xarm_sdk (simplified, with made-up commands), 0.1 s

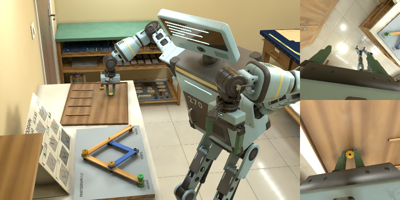R 194 -676 19, 0 0 -100, 87 -49 0, 23. L 452 418 389, 0 0 -100, 0 -100 0, 110. Base. Camera 1245 1063 1067, -54 -70 -47, -79 61 1
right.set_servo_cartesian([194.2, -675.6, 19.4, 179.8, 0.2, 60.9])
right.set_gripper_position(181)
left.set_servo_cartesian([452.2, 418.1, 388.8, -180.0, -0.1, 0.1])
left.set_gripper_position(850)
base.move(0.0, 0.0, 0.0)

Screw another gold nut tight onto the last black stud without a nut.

right.set_servo_cartesian([194.9, -673.8, 38.3, 179.8, 0.2, 63.9])
right.set_gripper_position(129)
